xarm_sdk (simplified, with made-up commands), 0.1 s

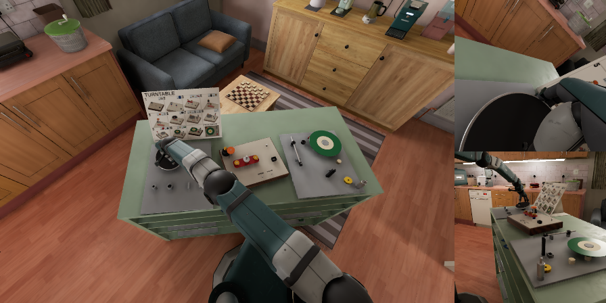R 262 751 51, 3 0 -100, 25 97 1, 96, tips 16 -18 119, 22 104 125, 4 90 125. Base. Head 32 58. Camera -2 210 903, 45 28 -85, 53 -85 0
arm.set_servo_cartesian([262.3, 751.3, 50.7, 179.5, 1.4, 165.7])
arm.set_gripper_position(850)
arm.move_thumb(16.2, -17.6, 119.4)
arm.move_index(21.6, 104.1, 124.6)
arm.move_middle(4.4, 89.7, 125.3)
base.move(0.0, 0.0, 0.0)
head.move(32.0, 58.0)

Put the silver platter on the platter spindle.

arm.set_servo_cartesian([262.5, 750.7, 47.7, 179.3, 1.4, 165.7])
arm.set_gripper_position(732)
arm.move_thumb(15.2, -12.0, 121.3)
arm.move_index(21.1, 95.2, 126.5)
arm.move_middle(4.4, 87.6, 124.8)
head.move(32.2, 58.0)
